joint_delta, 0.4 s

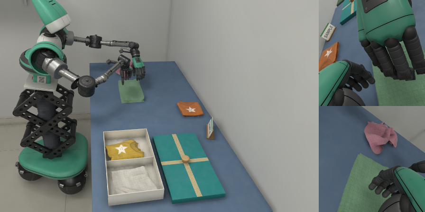R joints 75 40 -63 97 90 -70 -30, 516 -57 97, 0 -1 -100, 20 98 -1, 58, tips 15 10 125, 21 83 125, 4 83 125, -13 84 121, -27 86 109. L joints 83 19 -66 64 91 -70 -39, 611 2 96, -1 0 -100, -24 97 1, 58, tips 15 -10 124, 21 -83 126, 4 -83 125, -13 -84 122, -27 -86 109. Torso joints 209. Base. Camera 356 -1834 990, 20 83 -52, 98 -19 7

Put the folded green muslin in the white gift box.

R496421486400531472349499t500500500i500500500m500500500r500500500l499500500 L511374512286540460287500t500500500i500499500m500500500r500500500l500500500 B500500500
